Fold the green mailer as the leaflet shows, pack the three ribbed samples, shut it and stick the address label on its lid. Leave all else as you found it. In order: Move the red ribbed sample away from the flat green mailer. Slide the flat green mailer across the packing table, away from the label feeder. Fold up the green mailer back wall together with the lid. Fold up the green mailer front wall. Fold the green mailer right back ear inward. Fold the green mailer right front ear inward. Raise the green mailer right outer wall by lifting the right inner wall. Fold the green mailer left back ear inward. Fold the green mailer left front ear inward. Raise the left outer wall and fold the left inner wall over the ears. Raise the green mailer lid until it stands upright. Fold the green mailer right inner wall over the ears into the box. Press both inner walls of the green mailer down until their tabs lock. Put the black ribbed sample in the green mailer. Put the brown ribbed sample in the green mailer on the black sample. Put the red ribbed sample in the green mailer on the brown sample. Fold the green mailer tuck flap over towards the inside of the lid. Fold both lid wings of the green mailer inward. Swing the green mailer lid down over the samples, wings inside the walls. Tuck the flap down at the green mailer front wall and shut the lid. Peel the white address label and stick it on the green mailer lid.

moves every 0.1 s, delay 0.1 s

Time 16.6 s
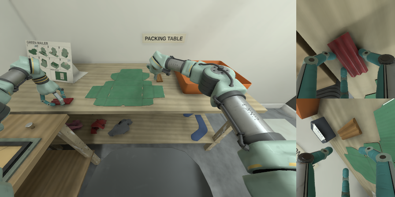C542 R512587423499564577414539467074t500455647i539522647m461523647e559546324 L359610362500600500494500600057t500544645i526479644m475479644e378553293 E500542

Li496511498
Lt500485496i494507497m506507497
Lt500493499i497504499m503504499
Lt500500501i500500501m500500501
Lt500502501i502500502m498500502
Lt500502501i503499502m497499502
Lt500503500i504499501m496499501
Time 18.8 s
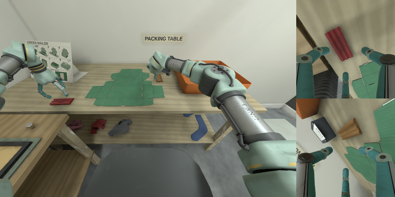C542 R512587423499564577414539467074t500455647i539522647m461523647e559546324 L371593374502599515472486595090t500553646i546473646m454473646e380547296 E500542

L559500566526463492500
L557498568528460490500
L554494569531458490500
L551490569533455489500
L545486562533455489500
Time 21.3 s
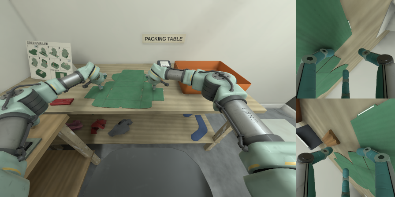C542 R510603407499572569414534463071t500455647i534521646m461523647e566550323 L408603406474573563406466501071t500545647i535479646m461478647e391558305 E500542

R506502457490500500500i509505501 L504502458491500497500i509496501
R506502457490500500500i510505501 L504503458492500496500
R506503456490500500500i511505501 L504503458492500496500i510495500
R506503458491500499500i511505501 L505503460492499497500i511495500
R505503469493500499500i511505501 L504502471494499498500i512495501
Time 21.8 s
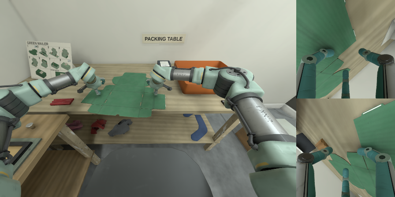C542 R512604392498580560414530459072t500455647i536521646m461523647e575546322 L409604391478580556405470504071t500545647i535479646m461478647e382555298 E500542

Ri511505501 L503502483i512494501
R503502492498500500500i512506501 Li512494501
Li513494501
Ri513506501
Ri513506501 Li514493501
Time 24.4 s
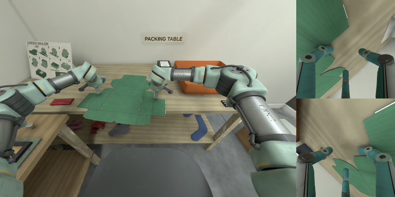C542 R514605387506582557409528468071t500455647i536519646m461523647e573545322 L409604397477578558405468504073t500545646i540483647m461478647e386557302 E500542

R499499496i502502501 L501501476496499498500i502494500
R501499496i503503501 L500500474496499498500i503492500
Ri504504501 L499500474496499499500i504492501
R501499497499500500500i505504500 L500501475496499499500i505493501
Ri506505500 L500501482497499499500
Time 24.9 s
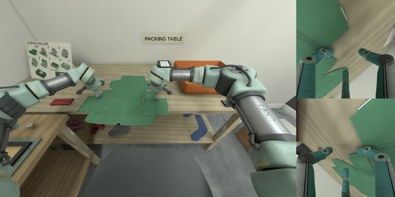C542 R513605386506582557409528468071t500455647i535519646m461523647e573545322 L409605388478581554404471505072t500545647i535478646m461478647e382556297 E500542

Ri506505500 Li507495501
Ri506505501 Li508496501
Ri506505501 L501500497i509496501
Ri507506501 Li510496501
hold
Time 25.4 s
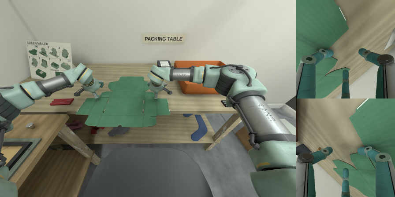C542 R513605386506583556409528468072t500455647i537520646m461523647e572545322 L409605385478582552404472504072t500545647i536478646m461478647e381555296 E500542

R501495500t500507493i494498490m507496491 L500499499t500493494i497504491m507504492
R502487503t500511490i490496487m510494487 L499496502t500489490i492506486m510506487
R496477498500497498500t500512487i489494488m510494487 L499486504500500499500t500489488i493505490m509505490e504492505
R485470485500492495500t500510492i490494494m509494493 L502471504500500497500t500491496i495504499m506503499e505485504
R470474467499486491500i491494498m510494498 L505472503498499490500t500503502i499501498m502501497e504488504
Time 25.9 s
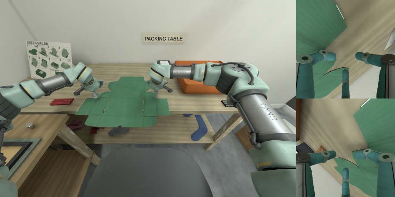C542 R512599385506583556411530465045t500469634i526515633m474515633e572541321 L409602386479583552404473505049t500532635i528483636m472484636e381553296 E500542

R457485452498480487500t500504499i489493500m511494500 L510486504496499479500t500502500i499501497
R449496443496476484500t500503499i491495500m510494500 L512501506494498469500t500500496
R445502440496474482500t500506500i495497500m505497500 L514509508494498463500t500495496i497502498m503502498
R445505438496474482500t500507500i497498500m504498500 L515507509494498461500t500498498i500500499m499500500
R445505438496474482500t500502500i499499499m501499499e442481495 L515501509494498461500i501499500
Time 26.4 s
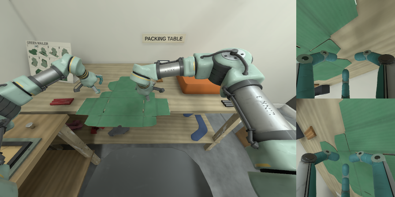C542 R492597363506584554435545439022t500477633i515508633m485508633e556531321 L414601388513588545401513503044t500531634i526485632m474485632e381557296 E500542

R446505437496474482500t500503498i493496496m507496496 L515493510493498461500t500501499
R446504437496473482500t500503500i499500500m501500500 L513487511493497461500
R447507439496474483500t500505501 L511481512493497461500
R450512442496476484500t500505501 L507477513494497461500
R460521454497481488500t500503498i496498497m504497497 L506484514495498466500
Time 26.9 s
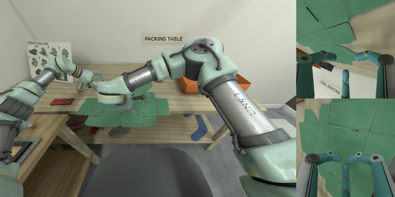C542 R470600338508585553475553419015t500483633i513507632m487508632e530525316 L420596394557573538423563495048t500532633i527484633m472485633e387563301 E500542

R475531470498488493500t500502500i501500500m499500500 L507503514496499476500
R490534486499494497500 L509516512498499486500
R498527495t500500501 L509519507
R500518498 L507514502
R500512498 L505510498
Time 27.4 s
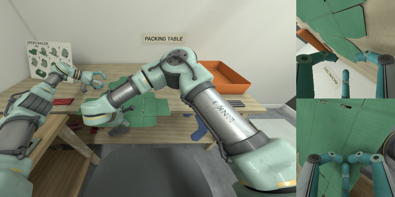C542 R463612331508585552487553416014t500485633i513507632m487507632e521532315 L423600398572559536439579492048t500532633i528484633m472484633e396566307 E500542

R500510498 L504509497500500500500
R501511499 L505510497
R501509499 L505508498
hold
Rm500502501
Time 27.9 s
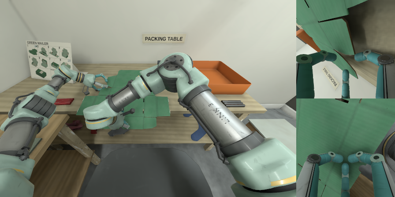C542 R463616331508585552487553416014t500485633i513507632m487507632e520535315 L424603399572559536439579492047t500532633i528484633m472484633e396568308 E500542

hold
hold
Rm499502502 L512497499503502499500
L522495501505504499500
L530494503505504499500
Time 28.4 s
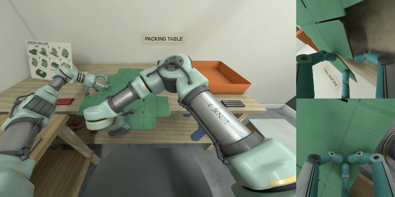C542 R463616331508585552487552416014t500485633i513507632m487507632e520535316 L427603399573558536439579495048t500532633i528484633m472484633e397569308 E500542

L532495505
L533496507
R501498501501500500500 L531498507
R501492511504500499500 L522498505501500500500
R501485524508500498500 L513498502
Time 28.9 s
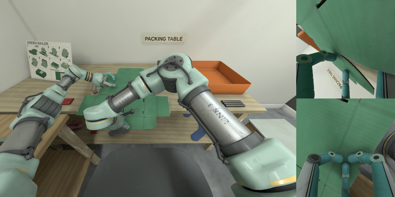C542 R463615331508585553487553416015t500485633i513507632m487508633e520535315 L439602402574557536440580498048t500532633i528484633m472484633e401570310 E500542

R502481541513500498500
R502481553517500498500 L502498498
R502485556517500498500m499500500
R502491550515500498500m500499499
R501501535510500498500 Lt500499500
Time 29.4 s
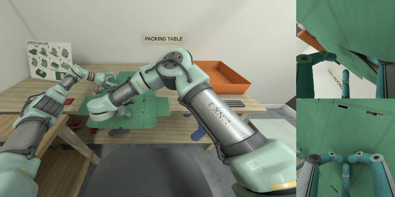C542 R463609353510571570489570430015t500485633i513507632m486508633e519532314 L440602402574557536440580498048t500532633i528484633m472484633e401570310 E500542

R501509520
R501510509
R502508504501500500500 Lt500499499
Ri500502501
Ri499503501m498504503
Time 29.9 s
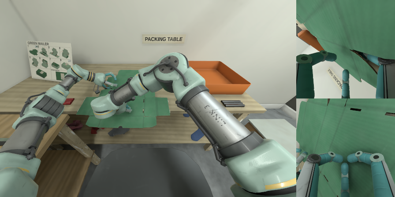C542 R463610357510569572490572432013t500485633i514505631m488505631e518534315 L440602403574557536440580499048t500533633i528484633m472484633e402570311 E500542

Ri499504502m498505503 Lt500498499
hold
Ri499505502m498506504 L501494496505504499500
Rm497506504 L500487491513510498500t500497499
Ri499506502m497507504 L499482486521516497500t500497498
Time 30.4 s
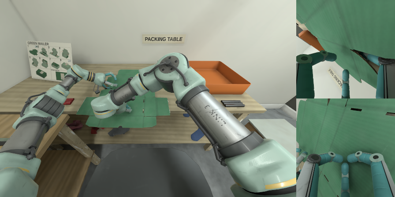C542 R463610357510569572490572432013t500485633i513505632m488505631e518534315 L440600402577553536441580509048t500533633i528484633m472484633e401571310 E500542

Ri499506502m497507504 L499481482525518499500
Ri499507502 L499482481528519501500
Rm496507505 L499484480529519503500t500497499
Rm496508505 L499485479529518504500
Ri499507501 L499486478529517505500
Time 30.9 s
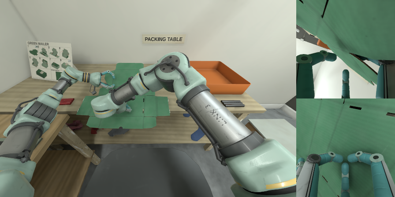C542 R463609357509569572489572432013t500485633i514506633m488506632e518534316 L439593394585541533448566554048t500533633i528484633m472484633e394574305 E500542

Rm496509505 L499487476530517506500t500496499
Ri499508501 L498488474530517507500t500496499
Rm495509506 L498489471530516507500t500496499
L498490469530515507500t500495500
R503510502m495509505 L498492466531514508500
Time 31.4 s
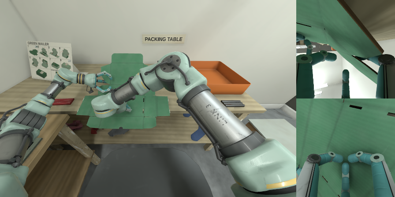C542 R463609357509569572489572432014t500485633i514507632m488507633e519534316 L439589384588536530458535584049t500533634i528484633m472484633e385578297 E500542

Rm495509505 L498495465531514508500
L498498464532513508500
Ri498507502m494508505 L498502464531513508500
Rm494508504 L497505463531512509500
Ri499507502 L497509462531512510500t500497500
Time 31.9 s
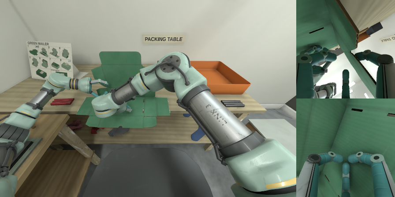C542 R463610358510569572489572432015t500485633i512508633m487509634e519534316 L438589370590534529473490596047t500531635i528484633m472484633e376582284 E500542

L497515461532511509500
L497520461532510508500
Ri500506502m496506502 L498520467527508506500t500498499
L499513479517505504500t500499499
Ri501506502m496505502
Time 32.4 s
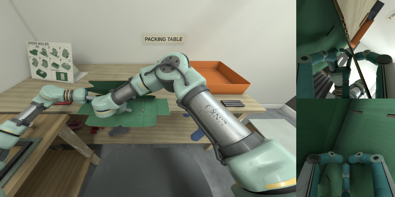C542 R463610358510569572489573432014t500485632i512507633m487508633e518534316 L436596357590531531488450586050t500536637i528484633m472484633e369587270 E500542

L501502496
L502496504494499499500t500492497
L503487516484496497500t500491497
Rt500498501 L504481528475493494500t500491497
Ri502507502m496506502 L504479536470491492500
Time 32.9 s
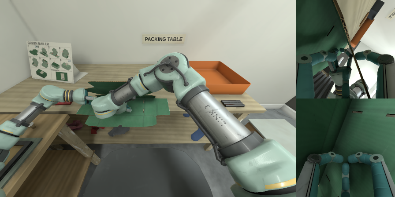C542 R463610358510569572490573432014t500484633i512507633m487508633e518535316 L437592361590533529483464592046t500530635i528484633m472484633e371585274 E500542

L505482538468489491500
Ri502507502 L504486537468488491500t500499500
Rt500501499 L504491536468488491500t500501500
L504495535469488492500
L505498534469487492500t500502500
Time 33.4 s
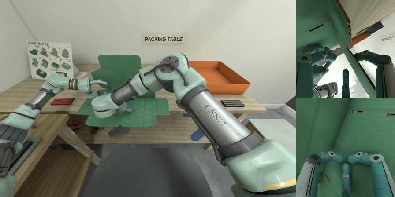C542 R463610358510569572490572432014t500485632i513508632m487508632e518534315 L438588376590534528466511594046t500530635i528484633m472485633e379580289 E500542

L505501533469486493500
L504505531470486493500t500502500
Rm496505504 L502508530471486493500t500501499
Ri502507503 L493510523477488498500t500500498
Ri503507503 L479511512486493506500
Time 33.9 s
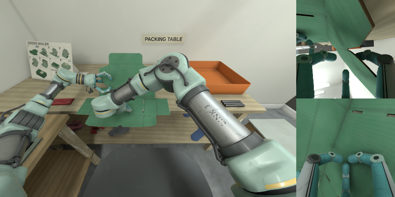C542 R463610358510569572490572432014t500485632i513508632m487508633e518534315 L438591388588538530454547576048t500532634i528484633m472485633e388576300 E500542

L468510501494499516500t500500499
Rm496504503 L463508492500504524500
L469505490502505524500
L481502492502504517500
hold
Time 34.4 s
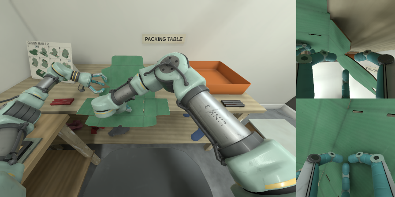C542 R463610358510569572490572432014t500485632i513508633m487508633e518534315 L425595386575560527445535575048t500532633i528484633m472484633e386567301 E500542

Rm495504503
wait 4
L502500500
hold
Rm496504503
hold
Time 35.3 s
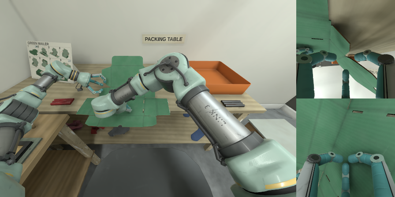C542 R463610358510569572490572432014t500485632i513508633m487508633e518534315 L425595386574562527444534576048t500532633i528484633m472484633e386566301 E500542

hold
R502497497501501501500t500491500i512511502m488509502 L507499477501507509500t500503505i508496510m492495510
R503487493t500483500i521516501m479514501 L514499456501514518500t500511513i511494514m489493514
R505482481501507508500i523517501m478515500 L518498438502521526500t500512512e474489476
R509481466501514517500t500492500i518513499 L519495432502524530500t500509508
R513484455501520524500i503500499m500499499 L523494442502526533500t500506503
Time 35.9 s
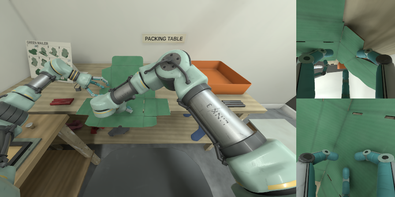C542 R464607354510569571484572432056t500469632i532522634m468521634e520530314 L429596372564575517451523584072t500543645i538478646m461478646e379563292 E500542

R515490451501523528500i495493499m506495499 L529495458502529536500t500501500
R516494449501524530500i492492500m507494499 L538498479502531539500t500500499
R517497449500525530500 L545501496502533542500
R517499448500525530500 L543510504502529537500
R517500447500525530500 L534522505501522529500
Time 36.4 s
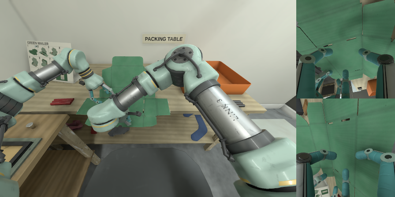C542 R470604334505572570437556446049t500468632i528517633m472516633e526530316 L442597359520598501485502599074t500545647i539478646m461478647e391548305 E500542

R514507455500521525500 L520532503501514518500
R509516467500515518500 L509536501
R505524481500508510500 L503532500
R503528491 L502526499
R502522496 L502517499
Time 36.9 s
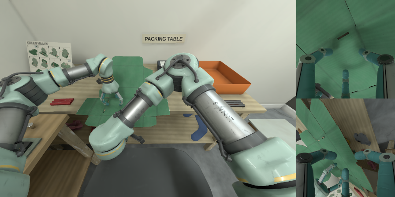C542 R474611320500572569413535464048t500468632i528516633m472516633e524538318 L448609361500600500501500600074t500545647i539478646m462477646e399551310 E500542

R502513498
L500512499m498500501
Li498499501
hold
Li498499502m497500502
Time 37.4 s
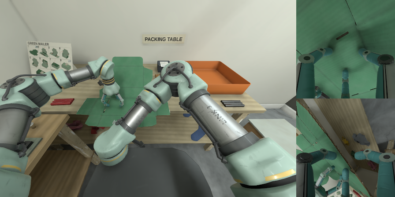C542 R474614320500572569413534464048t500468632i528516633m472516633e523541319 L448610362500600500501500600074t500545646i540478646m463478645e399551311 E500542

hold
Lm496500502
R500499502 Li497499502
hold
R501500502 Lm495500503
R501500501
hold
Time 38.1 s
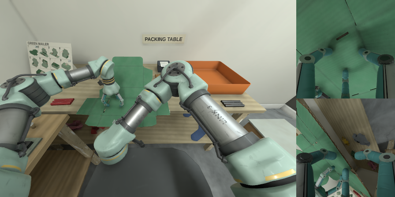C542 R474614320500572569413534464048t500468632i528516633m472516633e523541319 L447609362500600500501500600074t500545646i540478646m462478646e399551311 E500542

hold
R501499511500501500500 Lm494499502
R501499522
R501498532e519499506 Li497499501
R502498533 Lm493499502
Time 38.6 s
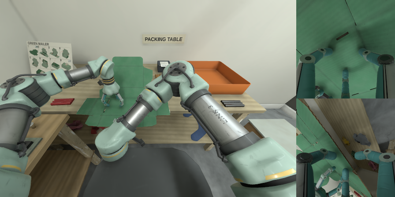C542 R474614326501572569413534465048t500468632i528516633m472516633e526541320 L447609362500600500501500600074t500545646i539478647m462478647e399551311 E500542

R502496525
R501493513
R500484505
R500476501
R501471504498500500500 Lm492499501
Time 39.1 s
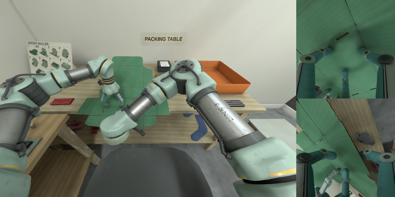C542 R474611332501572569413534465048t500468632i528516633m472516633e530538321 L447609362500600500501500600074t500545646i539477647m462477647e399551311 E500542

R501470508495500500500
R501471514493500501500i497498498
R501473519493500501500i493496496 Lm492499502
R501477524494500501500i491494495
R501481527495500500500i488494495
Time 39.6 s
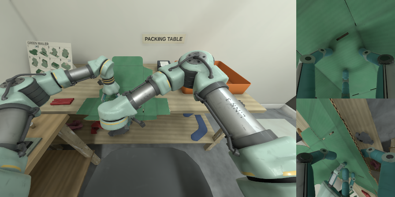C542 R474601337501577564413532463053t500468632i535519635m472516633e537533321 L447609362500600500501500600074t500545646i538477646m461478646e399551311 E500542

R501487530i487494494
R500493532t500500501i486494494
R501500533i486494494 Li499499502
R501505531i486495494 Lm493496502
R501506523 Lm494495502
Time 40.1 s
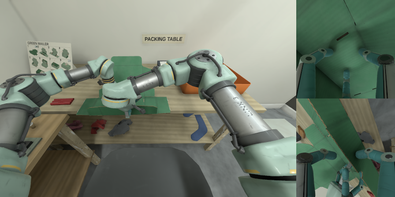C542 R474597348501579561413531461048t500468633i528516631m472516633e541535322 L447609362500600500501500600073t500545646i537478646m460481646e399551311 E500542

R501504512t500500499 Li501498501m494494502
R501498494i495498500 Lm494493502
R501494479i498499502 Lm495493502
R500496468i500499503 Li501499501m495493502
R500501464501500500500i502500503 Lm495492502
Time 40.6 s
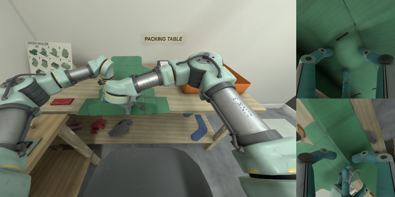C542 R474597348500579561413530461042t500468632i520513629m472516633e541534322 L447609362500600500501500600073t500545646i538477646m460480646e399551311 E500542

R500510463503500500500i504502503 Li502499502
R500514467504500500500i505502503
R501513476504500500500i505502502 Lm495491502
Ri504502501
Lm495491502
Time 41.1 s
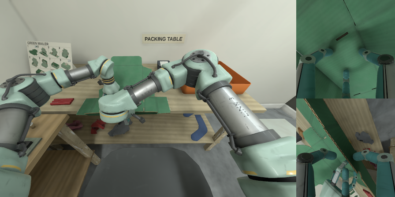C542 R474601335500576565413532463047t500468632i526515633m472516633e536534321 L447609362500600500501500600073t500545646i538477647m461479646e399551311 E500542

Li503499501m495490502
hold
Lm495490502
Lm494489502
Li503500502
R500499499
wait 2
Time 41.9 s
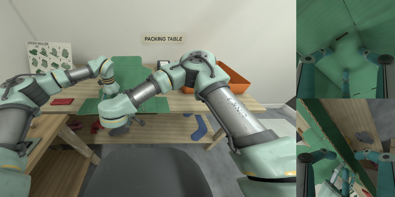C542 R474601335500576565413532463047t500468632i527516633m472516633e536534321 L448609362500600500500500600075t500545646i538477647m460477647e399551311 E500542

Li504500501m496491501
hold
hold
R503483496499498500500t500497505i508504509m493504510 Lm499495501
R506467495498496500500t500489513i511506513m490506514 Lm500496501
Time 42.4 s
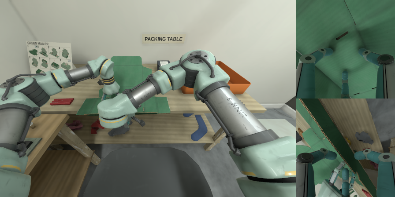C542 R474601335500576565413532463048t500468633i527516633m472516633e536533321 L448609362500600500501500600078t500545646i539478646m457473647e399551311 E500542

R512461505496493500500t500488513 Lm502498501
R517468518493489500500t500491508i505503505m495503505 Li503498502m503500502
R522479533491486500500t500495503 Lm504501502
R525487542490485500500t500499500 Lm505502502
R527492546490484501500 Lm506503501
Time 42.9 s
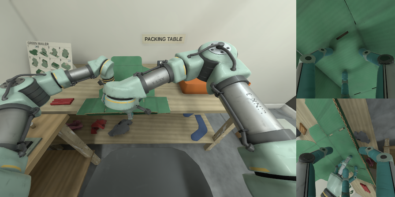C542 R479589340492581558419529449075t500455647i540524646m461523647e553529322 L448609362501600500501500600078t500545646i539479647m457472647e399551311 E500542

R528494547491484501500 Lm506504501
R529494546491483501500i498497500 Li503497501m507505500
R530496546490482500500 Lm508505500
R531500548488480500500i497495500 Li502496501m508506500
R531505550486477500500e521513498 Lm509507500
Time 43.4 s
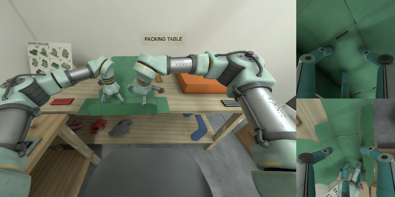C542 R490587359480589542434519428075t500455647i540523646m461523647e572536321 L448609362500600499501500600078t500545646i540479646m458473647e398551311 E500542

R529509550485475501500i499500500e506510501 Lm509508500
R527512549485474501500i500501500 Li501495501m509509500
R523517544487476501500 Li500495502m510509500
R517525536489478501500 Lm510510500
R509533524492484501500 Li499494502m511511500
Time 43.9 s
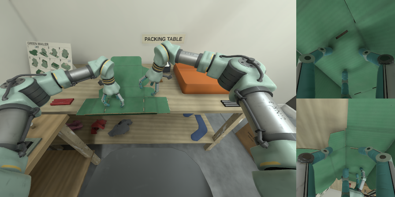C542 R502592378470595513462501408073t500455647i538522646m461523647e569541323 L448609361500600499502501600077t500545646i541479646m459474647e398551311 E500542

R501538510495490501500 Lm510510500
R498529495
R499508484499498502500
R501489476499498503500
R500478472498497505500 Lm505505500
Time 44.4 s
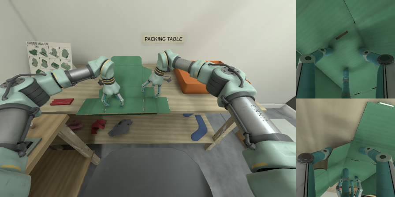C542 R503602377467594503473494404074t500455647i538522646m461523647e569546323 L448609361500600500502500600071t500545646i540478647m464481646e398551311 E500542

R495476471497497507500 Li499494501m504503500
R489477472497497508500
R482480475497497509500 Lm502501501
R474484479498496509500 Lm501500501
R469489485499497509500 Lm500500501
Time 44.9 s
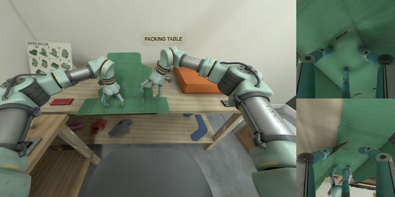C542 R498593367457590498479488403074t500454647i538522646m461523647e576545322 L448609362499600500502500600071t500545646i540478646m465481646e398551311 E500542

R465494492500497508500 Lm499499501
R464499499501498507500 Li499494502m499498502
R464505506501499505500t500502499 Lm498498502
R471507508 Lm498497502
R481505506 Lm497497502
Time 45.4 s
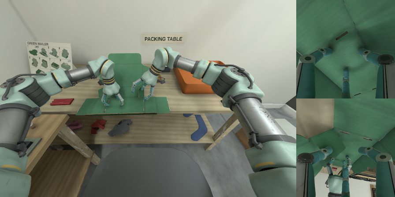C542 R485593366449586497482486403073t500456646i538522646m461523647e568549323 L447609362499600500501500600071t500545646i539477647m464481646e398551311 E500542

R497494502500500500500 Lm497496502
R512479497500500499500 Lm497496502
R523465493500500498500t500499501 Lm496495502
R528458488501500498500
R528463477504498500500 Lm495495502
